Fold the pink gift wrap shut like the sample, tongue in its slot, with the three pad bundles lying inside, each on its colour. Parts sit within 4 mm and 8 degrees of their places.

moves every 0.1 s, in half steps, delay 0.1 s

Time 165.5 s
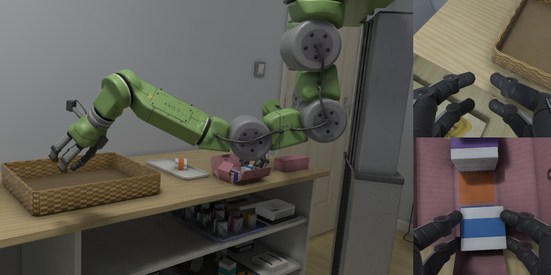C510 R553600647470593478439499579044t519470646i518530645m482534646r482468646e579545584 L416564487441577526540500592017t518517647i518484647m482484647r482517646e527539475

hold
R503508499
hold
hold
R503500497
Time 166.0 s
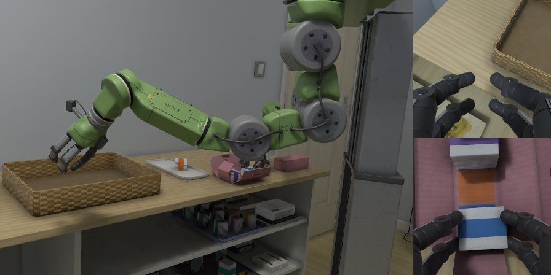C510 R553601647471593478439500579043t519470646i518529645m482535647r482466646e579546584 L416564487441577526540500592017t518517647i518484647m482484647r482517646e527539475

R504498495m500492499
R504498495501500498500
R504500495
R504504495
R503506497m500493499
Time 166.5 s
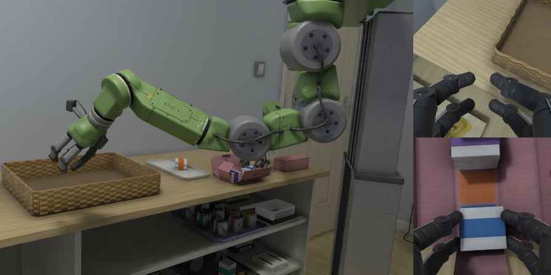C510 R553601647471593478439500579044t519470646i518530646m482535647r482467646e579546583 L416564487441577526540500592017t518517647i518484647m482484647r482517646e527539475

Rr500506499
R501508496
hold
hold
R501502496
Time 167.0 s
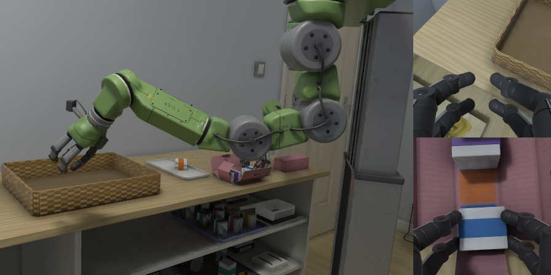C510 R553601647471593478439499579044t519470646i518530645m482536647r482466647e579546584 L416564487441577526540500592017t518517647i518484647m482484647r482517646e527539475

R501494496
R499492496
R498490493m500491499
R496492492m500492499
R496496494m500493499
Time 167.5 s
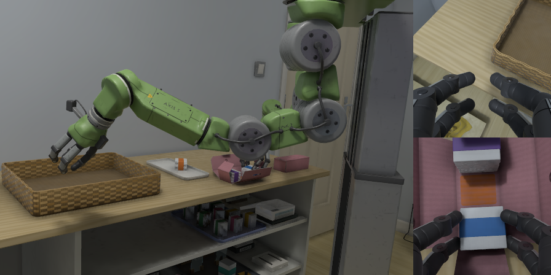C510 R553599646472593478439500579043t518470646i518529646m482534647r482466646e579545583 L416564487441577526540500592017t518517647i518484647m482484647r482517646e527539475

R499502497r500507499
R500504500
Rt500502499
R501502498
Rt500502500m500495499
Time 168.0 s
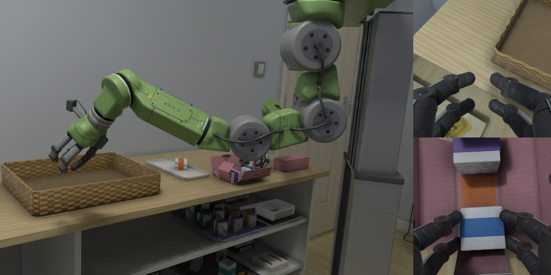C510 R553599645472593478439500579043t518470646i518529646m482533646r482468646e579545583 L416564487441577526540500592017t518517647i518484647m482484647r482517646e527539475

hold
hold
R503500499496500505500
R504500499490500511500
R506502502488500515500r500504500
R506502502488500515500i500498500
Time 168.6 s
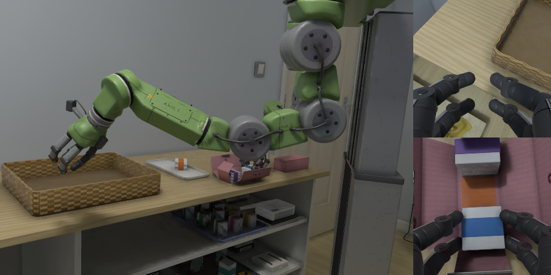C510 R553600645465590473439501579042t518471646i518529646m482533646r482469646e579544585 L416564487441577526540500592017t518517647i518484647m482484647r482517646e527539475

R506500502492500512500
R504500501493500508500m500496500
R503502499
hold
hold
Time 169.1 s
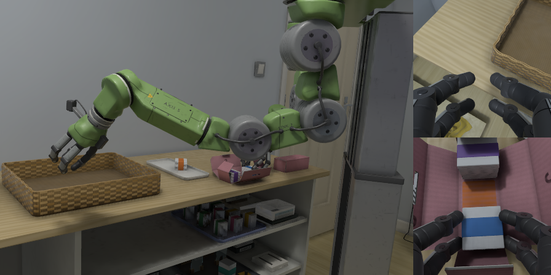C510 R553600646460586468439501579041t518471646i518528646m482532646r482469647e580543589 L416564487441577526540500592017t518517647i518484647m482484647r482517646e527539475

hold
hold
hold
R502502501
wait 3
R501502498m500499500r500502500
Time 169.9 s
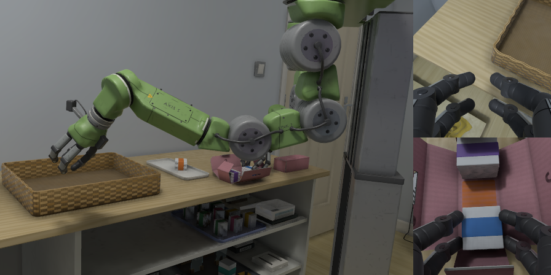C510 R553600646460586468439501579041t519471646i518528646m482532646r482469647e580543589 L416564487441577526540500592017t518517647i518484647m482484647r482517646e527539475

R499502496t500499500i500500501m500501500r500499500
Ri500501500
Rt500498500i500502500m500502500r500498500
Rt500498500i500503500m500502500r500498500
Rt500497500i500504500m500503500r500497500
Rt500490500i500512500m500508500r500492499
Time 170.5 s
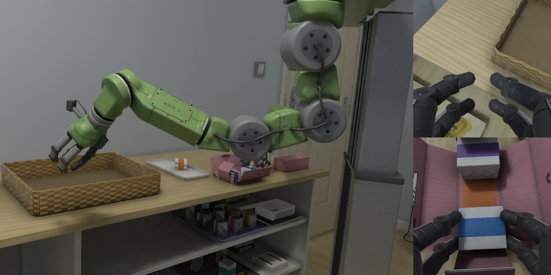C510 R553600645460586468439501579046t519468646i518530646m482535646r482466647e580543588 L416564487441577526540500592017t518517647i518484647m482484647r482517646e527539475

Rt500485500i500517500m500510500r500490500
Rt500487500i500515500m500507500r500492500
Rt500495500i500506500r500496500
Ri500501501m500502500r500497500
R501494498m500502500r500498500
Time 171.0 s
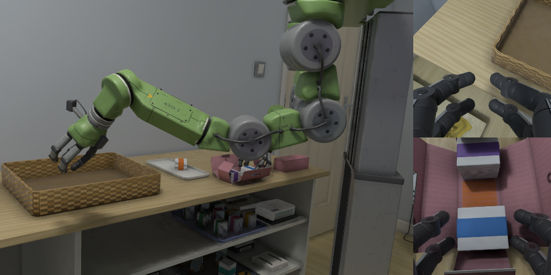C510 R553601645460586468439501579075t519454646i518546646m482543647r482456647e580543588 L416564487441577526540500592017t518517647i518484647m482484647r482517646e527539475

R501486498
R501474498
R499464497
R495454496
R493450495
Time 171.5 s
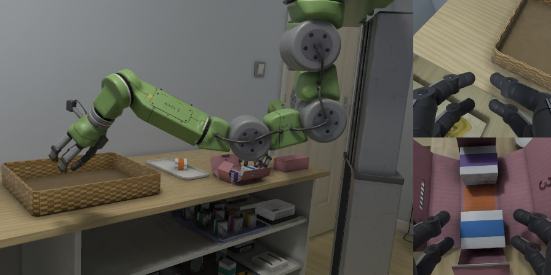C510 R552593645460586468439501579074t519455646i518545647m482545647r482455647e580539588 L416564487441577526540500592017t518517647i518484647m482484647r482517646e527539475

R489450502500502500500
R478452513500506500500e495484513 Le500498500
R451458536500512500500
R424466553499518497500
R406480555499522496500
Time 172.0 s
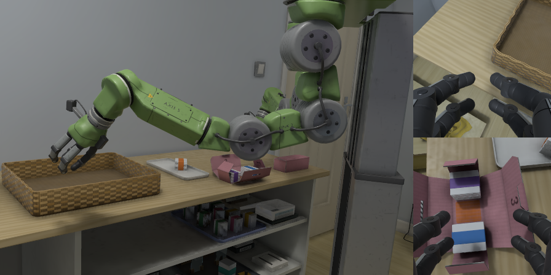C510 R541581651459587471446502584074t519455646i518545647m482545647r482455647e577534593 L416564487441577526540500592017t518517647i518484647m482484647r482517646e527539475

R396492552501524496500
R392498542503524497500
R389500532503526497500
R386500521503526497500
R384498509506528496500
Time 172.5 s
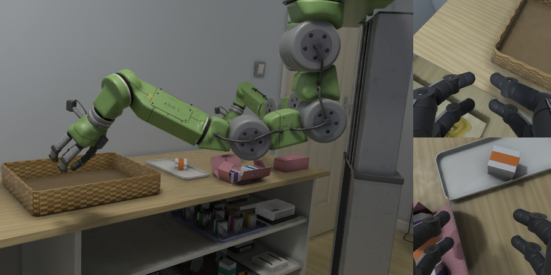C510 R512581662458589481466504594074t519455646i518545647m482545647r482455647e568535603 L416564488441577526540500592017t518517647i518484647m482484647r482517646e527539475

R382498498506528496500
R386504487505528498500
R400524477505528498500
R419544471505524498500
R452552479503516499500
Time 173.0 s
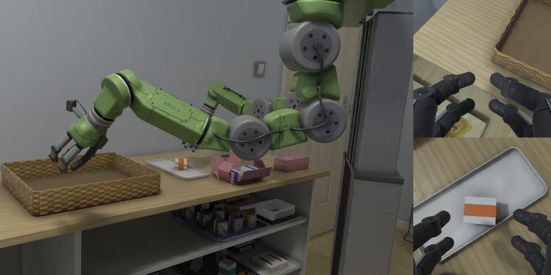C510 R483586659459591494490502599074t519455646i518545647m482545647r482455647e557537602 L416564487441577526540500592017t518517647i518484647m482484647r482517646e527539475

R483548489502506501500
R497532497
hold
R503500499
hold
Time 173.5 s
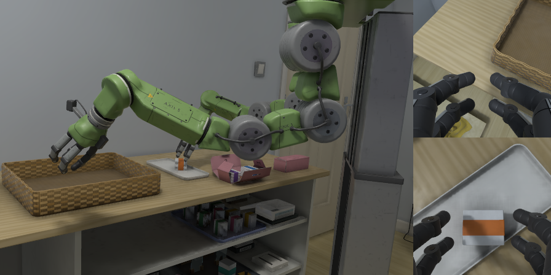C510 R481593658459591496492501600074t519455646i518545647m482545647r482455647e556539601 L416564487441577526540500592017t518517647i518484647m482484647r482517646e527539475

hold
hold
hold
R501496498
hold
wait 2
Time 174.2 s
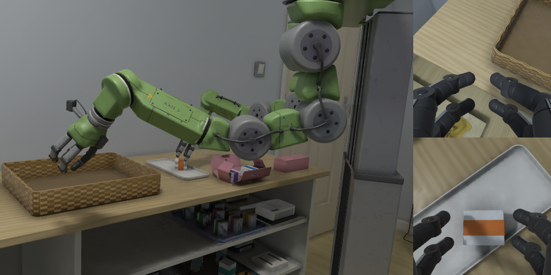C510 R480593657459591496492501600074t519455646i518545647m482545647r482455647e556539601 L416564487441577526540500592017t518517647i518484647m482484647r482517646e527539475

R501508503501502498500t500499500i500501500m500501500r500499500
R499518504502504494500
R499530502
R503536499
R503530499
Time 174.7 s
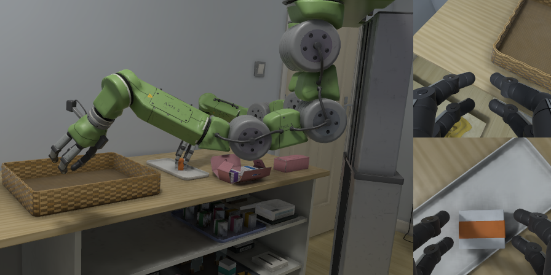C510 R480599658461592497494500600076t519454646i518546647m482545647r482454647e555541601 L416564487441577526540500592017t518517647i518484647m482484647r482517646e527539475

R503520499
hold
hold
R501504498
hold
Rt500503501i500498500m500497501r500503500
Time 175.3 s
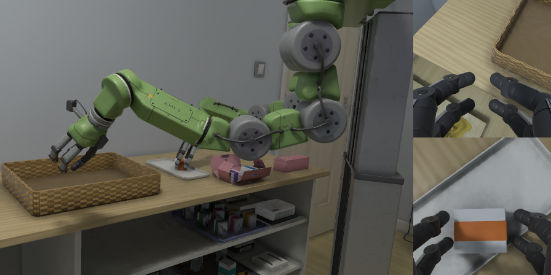C510 R480601658461592498494499600076t519454646i518546647m482546646r482454647e555541601 L416564487441577526540500592017t518517647i518484647m482484647r482517646e527539475

Rt500509501i500492500m500491501r500508500
Rt500512500i500489500m500487500r500512500
Rt500512500i500488500m500488500r500512500
Rt500512500i500488500m500488500r500512500
Rt500499500i500500499m500488500r500499500
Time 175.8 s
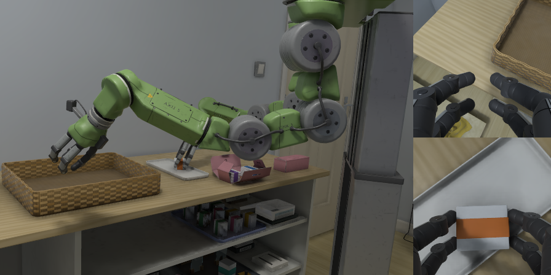C510 R480601659461592498494499600056t519465647i518538647m482541647r482465647e555541601 L416564487441577526540500592017t518517647i518484647m482484647r482517646e527539475

Ri500500499
Rm500488500
Rt500503499i500498499m500499499r500503499
Rt500508498i500493499m500496499r500510498
R504502495t500507499
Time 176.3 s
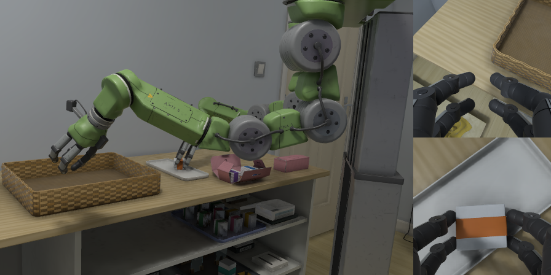C510 R480601659461592498494499600056t519465646i518536646m482537646r482464646e555541601 L416564487441577526540500592017t518517647i518484647m482484647r482517646e527539475

R503480497m500494500r500507500
R503452499i500494500r500505500
R508414503500498500500i500493500
R520396505500494500500m500495499
R555412513500480500500
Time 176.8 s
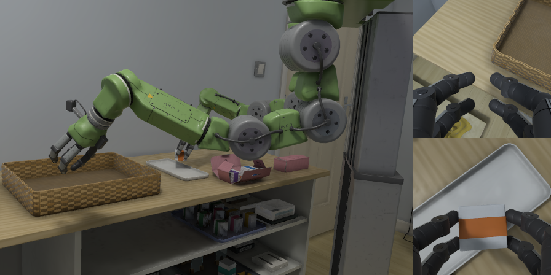C510 R482585659461592497492499600052t519467646i518534646m482535647r482467647e556536602 L416564487441577526540500592017t518517647i518484647m482484647r482517646e527539475

R591446520498468499500
R612476508498464499500
R620492492498464499500i500497499
R620498473500466500500
R617498457500468500500
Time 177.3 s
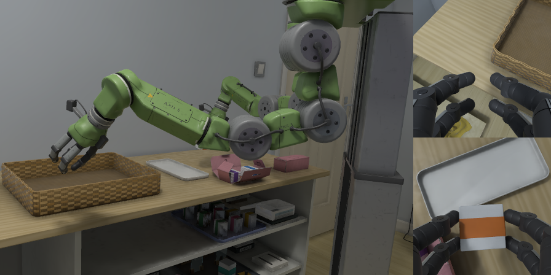C510 R510578659463592486463499593050t519467646i518533646m482534646r482468646e567533599 L416564488441577526540500592017t518517647i518484647m482484647r482517646e527539475

R613500445499468497500
R606500436499470497500
R598506427498472499500m500498500
R589514424498474499500
R563528442499480497500
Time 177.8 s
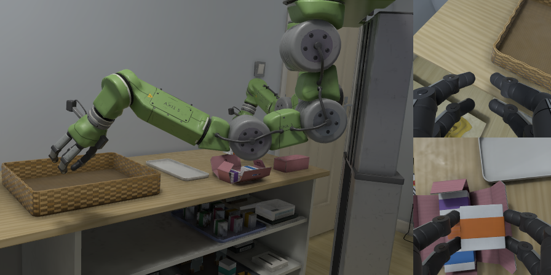C510 R537579641468592478440499580049t519468646i518533646m482533646r482469646e577534582 L416564487441577526540500592017t518517647i518484647m482484647r482517646e527539475

R536538464
R517528483
hold
R503502499498498499500
hold
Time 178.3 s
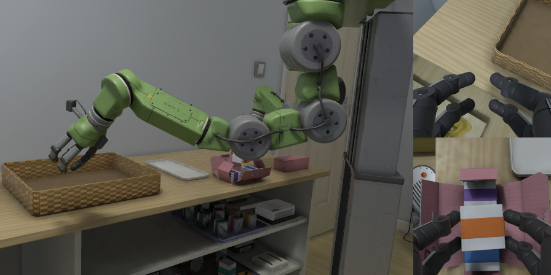C510 R542585637470592475437500577048t519468646i518533646m482533646r482469646e579537578 L416564487441577526540500592017t518517647i518484647m482484647r482517646e527539475

hold
R504506499499502502500i500497500m500498500
R506518500499506504500
R507530498499506504500
R507540498499506504500
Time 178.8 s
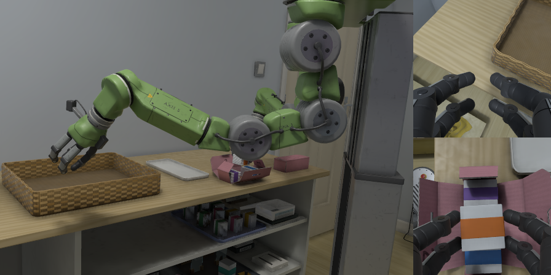C510 R543589637468591475439500579048t519468646i518532646m482533646r482469646e579539577 L416564487441577526540500592017t518517647i518484647m482484647r482517646e527539475

R505540498e501530496 Le500498500
R503534499
R503530499
R503528499
R503524499
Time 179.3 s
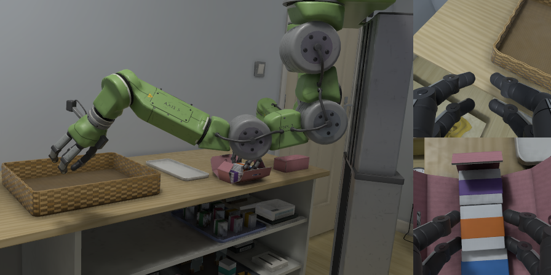C510 R543598637466591475440500580048t519468646i518532646m482533646r482469646e579545576 L416564487441577526540500592017t518517647i518484647m482484647r482517646e527538475

R502516501
R500508500
hold
R503498499
hold
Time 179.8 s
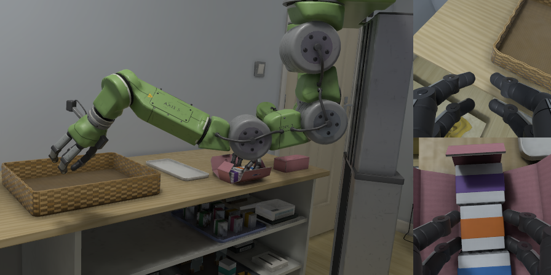C510 R543601637466591475440499580048t519468646i518532646m482533646r482469646e579546576 L416564487441577526540500592017t518517647i518484647m482484647r482517646e527538475

Rt500501500i500499500r500501500
Rm500499500
Rt500499500i500501500m500501500r500499500
Rt500498500m500502500r500498500
Rt500497500i500502500m500503500r500498500
Rt500497500i500503500m500503500r500497500
Rt500494500i500506500m500506500r500493500
Rt500491500i500509500m500508500r500490500
